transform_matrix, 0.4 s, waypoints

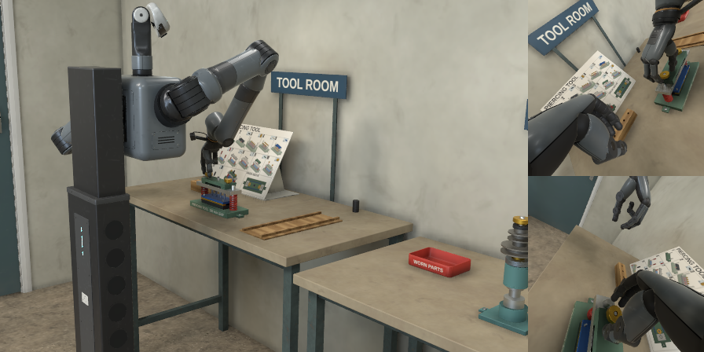R 399 154 936, 1 0 -100, 41 91 1, 41, tips 17 18 124, 26 75 124, 6 75 124, -13 40 66. L 378 387 1016, 0 0 -100, -89 46 0, 18, tips 17 -29 124, 25 -64 125, 6 -64 125, -13 -40 67. Base. Camera -891 -1736 1393, 62 75 -20, 77 -64 1
right matrix: -0.910 0.414 0.010 0.399 0.414 0.910 0.001 0.154 -0.008 0.005 -1.000 0.936; gripper: 0.041; thumb: 0.017 0.018 0.124; index: 0.026 0.075 0.124; middle: 0.006 0.075 0.124; ring: -0.013 0.040 0.066
left matrix: -0.460 -0.888 -0.001 0.378 -0.888 0.460 -0.002 0.387 0.002 0.000 -1.000 1.016; gripper: 0.018; thumb: 0.017 -0.029 0.124; index: 0.025 -0.064 0.125; middle: 0.006 -0.064 0.125; ring: -0.013 -0.040 0.067
base: 0.000 0.000 0.000

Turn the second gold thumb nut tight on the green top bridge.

right matrix: -0.899 -0.439 0.003 0.400 -0.439 0.899 0.000 0.154 -0.002 -0.001 -1.000 0.935; middle: 0.006 0.074 0.124
left matrix: -0.460 -0.888 -0.001 0.378 -0.888 0.460 -0.002 0.388 0.002 0.001 -1.000 1.016
